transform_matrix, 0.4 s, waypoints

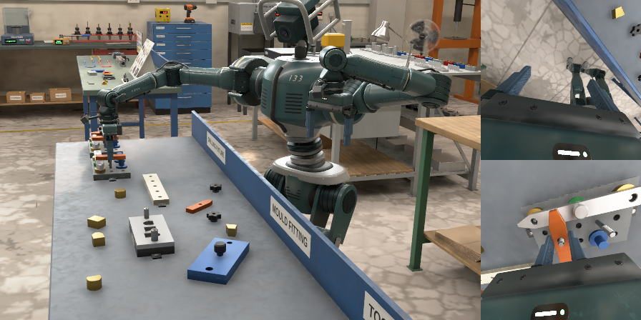R 446 -527 71, 1 1 -100, -50 -87 -1, 28. L 339 359 285, 0 0 -100, 0 -100 0, 110. Base. Camera 1629 1293 666, -69 -67 -27, -70 71 2
right matrix: 0.868 -0.497 0.010 0.446 -0.497 -0.868 0.007 -0.527 0.005 -0.011 -1.000 0.071; gripper: 0.028
left matrix: 1.000 0.002 0.001 0.339 0.002 -1.000 -0.001 0.359 0.001 0.001 -1.000 0.285; gripper: 0.110
base: 0.000 0.000 0.000

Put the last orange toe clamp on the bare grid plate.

right matrix: 0.868 -0.497 0.011 0.446 -0.497 -0.868 0.007 -0.527 0.006 -0.011 -1.000 0.070; gripper: 0.045
